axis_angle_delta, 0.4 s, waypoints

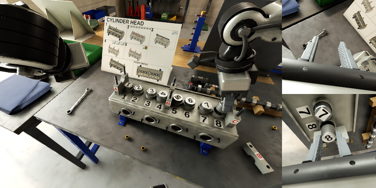R 295 -294 169, -17 -30 -94, 87 -50 0, 30. L 442 143 239, 74 20 -65, 26 -97 0, 45. Base. Head -9 46. Camera 119 -13 433, 68 -11 -72, -16 -99 0

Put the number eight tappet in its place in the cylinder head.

right position: 0.1 0.1 -1.5; rotation: -0.85 0.53 -0.04 0.1; gripper: 2.1
left position: 0.0 0.0 0.0
base: 0.0 0.0 0.0
